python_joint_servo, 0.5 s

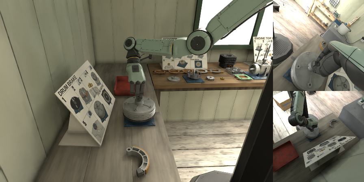R joints 48 36 52 30 -110 -125, 487 -327 138, 0 0 -100, 16 99 0, 12, tips 20 35 148, 20 78 150, 8 53 89, -14 48 79. Torso joints 796. Camera 729 441 575, -25 -85 -45, -96 29 0
arm.servo_j([0.838, 0.623, 0.899, 0.519, -1.913, -2.175])
arm.gripper.move(0.012)
arm.move_thumb(0.020, 0.035, 0.148)
arm.move_index(0.020, 0.078, 0.150)
arm.move_middle(0.008, 0.053, 0.089)
arm.move_ring(-0.014, 0.048, 0.079)
torso.move(0.796)

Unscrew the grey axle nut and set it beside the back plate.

arm.servo_j([0.751, 0.760, 0.656, 0.299, -1.987, -2.643])
arm.gripper.move(0.000)
arm.move_thumb(0.022, 0.060, 0.140)
arm.move_index(0.024, 0.052, 0.141)
arm.move_middle(0.008, 0.052, 0.081)
arm.move_ring(-0.014, 0.048, 0.073)
